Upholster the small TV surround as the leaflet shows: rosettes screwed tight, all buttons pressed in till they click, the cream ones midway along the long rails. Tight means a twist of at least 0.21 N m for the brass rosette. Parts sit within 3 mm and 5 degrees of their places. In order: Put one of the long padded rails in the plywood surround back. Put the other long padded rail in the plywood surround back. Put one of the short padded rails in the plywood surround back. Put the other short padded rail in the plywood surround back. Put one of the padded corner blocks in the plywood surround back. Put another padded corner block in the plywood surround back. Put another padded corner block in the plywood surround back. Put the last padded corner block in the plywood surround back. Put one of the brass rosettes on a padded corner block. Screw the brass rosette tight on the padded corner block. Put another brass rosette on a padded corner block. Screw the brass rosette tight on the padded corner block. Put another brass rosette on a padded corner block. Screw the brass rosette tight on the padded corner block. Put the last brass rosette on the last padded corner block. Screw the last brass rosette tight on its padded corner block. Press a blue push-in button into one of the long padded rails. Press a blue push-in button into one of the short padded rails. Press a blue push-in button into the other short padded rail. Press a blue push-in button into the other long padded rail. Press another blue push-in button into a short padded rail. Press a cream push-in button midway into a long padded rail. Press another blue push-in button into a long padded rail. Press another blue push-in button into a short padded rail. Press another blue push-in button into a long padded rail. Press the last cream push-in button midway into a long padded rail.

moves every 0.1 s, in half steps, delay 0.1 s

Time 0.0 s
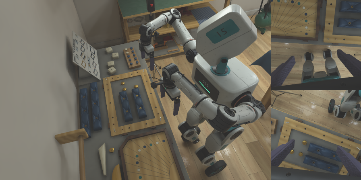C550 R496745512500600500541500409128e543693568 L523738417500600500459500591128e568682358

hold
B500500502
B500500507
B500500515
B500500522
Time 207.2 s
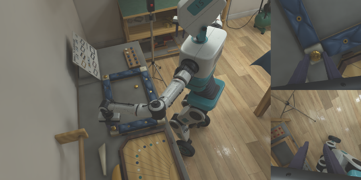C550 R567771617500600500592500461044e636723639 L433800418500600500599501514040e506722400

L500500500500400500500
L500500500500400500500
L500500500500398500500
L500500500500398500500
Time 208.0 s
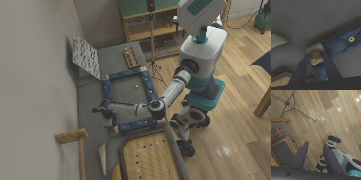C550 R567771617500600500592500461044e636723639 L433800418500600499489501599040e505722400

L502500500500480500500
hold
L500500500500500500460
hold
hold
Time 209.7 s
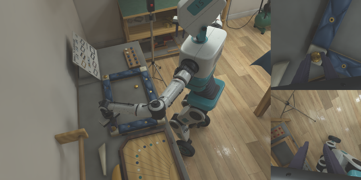C550 R567771617500600500592500461044e636723639 L433800419500600500584500554031e505722400

L500500494498602500500
L500500494498602500500
L500500494498602500500
L500500494500600500500
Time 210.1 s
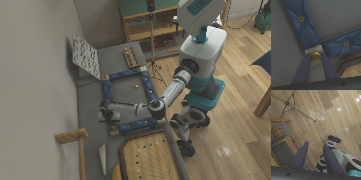C550 R567771617500600500592500461044e636723639 L433800419500600500598500481031e505722400

L500500494500600500500
L500500494498602502500
L500500494498602502500
L500500494500602500500
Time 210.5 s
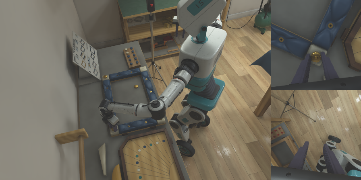C550 R567771617500600500592500461044e636723639 L433800419500600500565500424031e505722400

L500500494500602500500
L500500494500596500500
L500500494500560500500
hold
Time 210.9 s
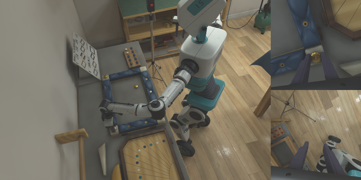C550 R567771617500600500592500461044e636723639 L433800418500600500498500400031e505722400

L500500494500504500500
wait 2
L500500494500500500510
L500500494500500500509
hold
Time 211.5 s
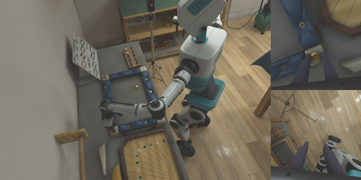C550 R567771617500600500592500461044e636723639 L433800418500600500496500400031e505722400

hold
hold
hold
L500500502500492500500
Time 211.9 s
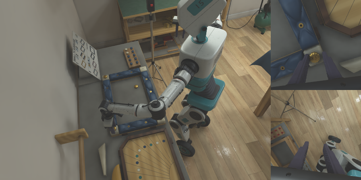C550 R567771617500600500592500461044e636723639 L433800418500600500496500400040e505722400

L500500502500456500500
L500500502500416500500
L500500500500398500500
L500500500500402500500
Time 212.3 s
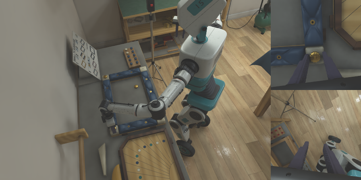C550 R567771617500600500592500461044e636723639 L433800418500600500548500412040e505722400

L500500500500440500500
L500500500500480500500
hold
L500500500500500500460
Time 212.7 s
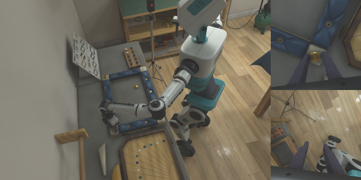C550 R567771617500600500592500461044e636723639 L433800418500600501570500428040e505722400

hold
hold
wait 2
L502500496498500500500
L502500496498508500500
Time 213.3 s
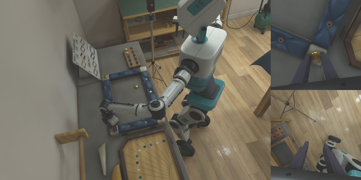C550 R567771617500600500592500461044e636723639 L433800418500600501570501428031e505722400

L502500496500544500500
L502500496500582500500
L502500496500600500500
L502500496500596500500
